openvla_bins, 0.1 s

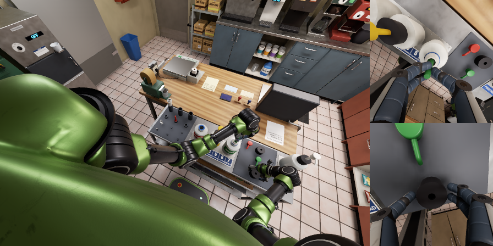R 482 346 841, 1 51 86, 78 53 -33, 63, tips 0 -40 146, 12 40 147, -12 40 147. L 343 96 775, -11 52 84, 99 1 13, 0, tips 0 7 144, 12 -7 146, -12 -9 146. Base. Camera 933, 0 -51 -86

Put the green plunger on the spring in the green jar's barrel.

128 128 128 128 128 128 128 128 128 128 128 128 128 128 128 128 128 128 129 128 128 128 0 128 128 128 128 128 128 128 128 128 128 128 128
